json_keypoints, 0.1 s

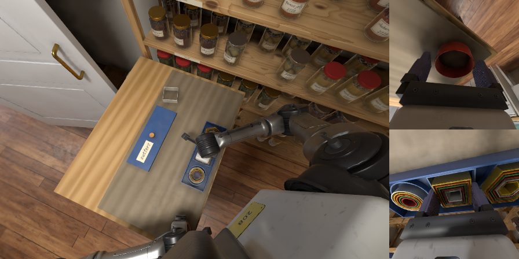R 265 -156 52, 0 0 -100, 42 -91 0, 65. L 106 122 44, 0 0 -100, -74 67 0, 90. Base. Camera 199 -35 795, 23 -21 -95, -67 -74 0
{"right": {"points": [265.2, -156.2, 171.9, 247.2, -117.8, 51.9, 283.1, -194.5, 51.9]}, "left": {"points": [106.0, 121.3, 164.0, 65.1, 158.5, 44.2, 146.6, 85.1, 43.8]}, "base": [0.0, 0.0, 0.000]}

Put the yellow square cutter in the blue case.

{"right": {"points": [264.8, -156.5, 171.3, 249.6, -124.1, 51.3, 280.2, -188.9, 51.3]}, "left": {"points": [105.8, 121.1, 163.9, 64.9, 158.2, 44.1, 146.4, 84.8, 43.7]}}
